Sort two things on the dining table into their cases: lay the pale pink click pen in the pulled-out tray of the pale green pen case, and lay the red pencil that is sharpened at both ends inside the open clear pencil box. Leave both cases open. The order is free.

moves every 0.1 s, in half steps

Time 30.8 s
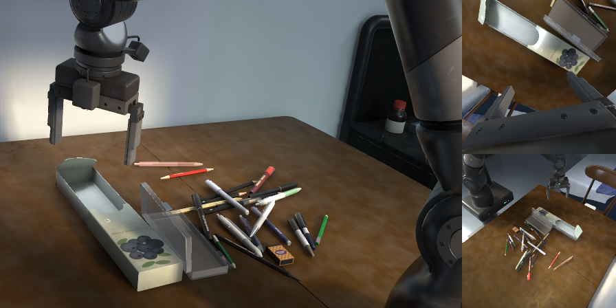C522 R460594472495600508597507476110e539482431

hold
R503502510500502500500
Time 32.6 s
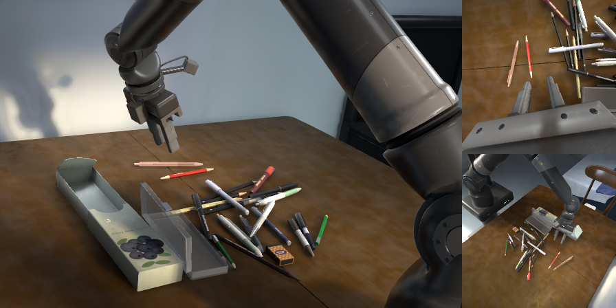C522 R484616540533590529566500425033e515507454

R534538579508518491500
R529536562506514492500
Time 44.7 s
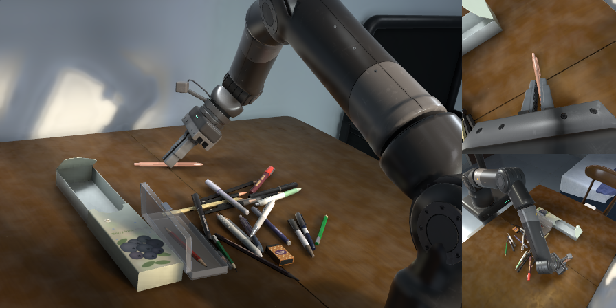C522 R482636564439577482472500596008e530534492

R500486500
R499470498
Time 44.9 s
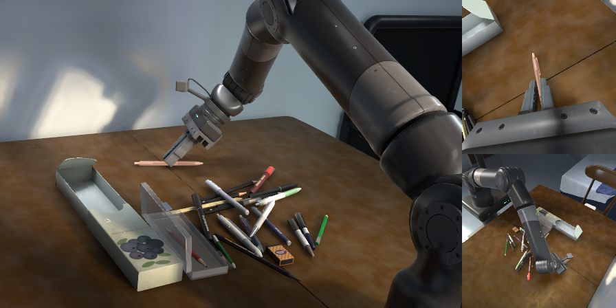C522 R482634564439577482472500596008e530534492

R498450492500504500500
R494442483502510499500
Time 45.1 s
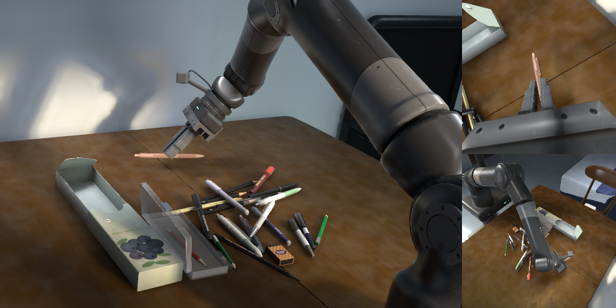C522 R482629563439577484474500597008e530531490

R488440462502522499500e487424441
R481446441502530499500
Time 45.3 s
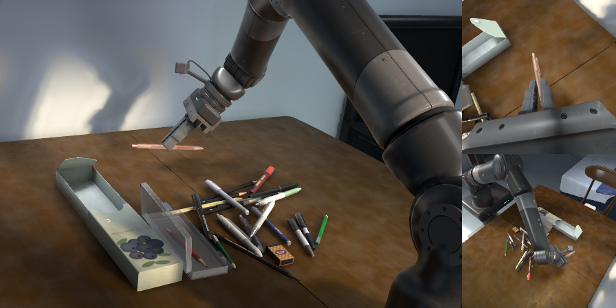C522 R480623559437577490483499599008e529523485

R478458432502536499500
R478468432504538499500
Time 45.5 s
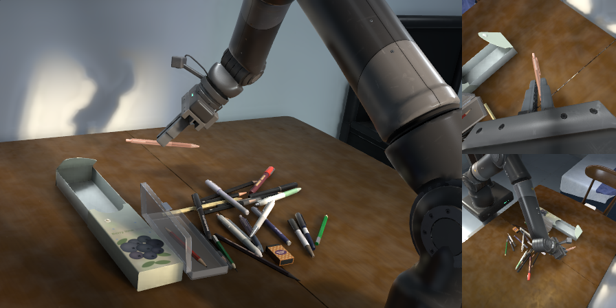C522 R478619552437577499496498600008e528514477

R478478433504538499500
R479482435504538499500
